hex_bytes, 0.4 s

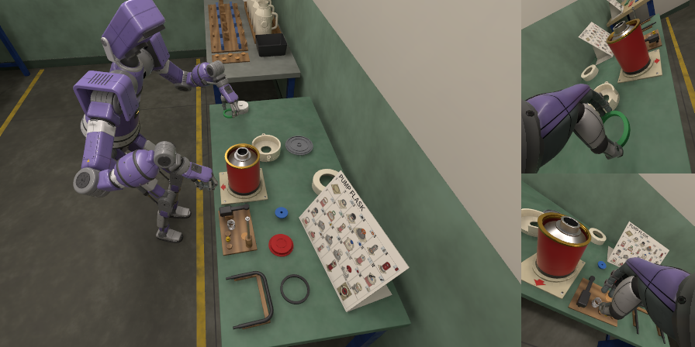R -212 889 725, 1 100 0, 100 -1 6, 18, tips 15 31 124, 24 63 126, 6 63 125, -10 41 66. L -159 947 1280, 0 100 1, -71 0 71, 64, tips 15 -4 125, 24 -82 125, 6 -83 125, -10 -42 56. Base. Camera 1122, 0 75 67, 100 0 0

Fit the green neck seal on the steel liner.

800800800800800800D16800800800800800800800800800800800800A3641E6367FF80E77B7CB800800800800800800800800800800800800800800800
